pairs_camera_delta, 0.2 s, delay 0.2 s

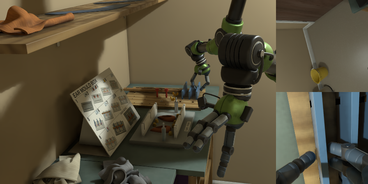R 353 -24 2027, -13 93 35, -96 -21 19, 17, tips 0 -18 145, 12 16 147, -12 17 146. L 147 138 722, -48 84 -25, 53 51 68, 126, tips 0 75 145, 12 -74 147, -12 -74 147. Base. Camera 690, -5 -95 -31

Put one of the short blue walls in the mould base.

R: position x=+0 y=+0 z=+0 grip=-12 thumb thumb_x=+0 thumb_y=+7 thumb_z=+1 index index_x=+0 index_y=-8 index_z=+0 middle middle_x=+0 middle_y=-6 middle_z=+1 | L: position x=+0 y=+0 z=+0 rotation rx=+0.1 ry=+0.0 rz=+0.0 | base forward=+0 left=+0 turn_left=+0.0
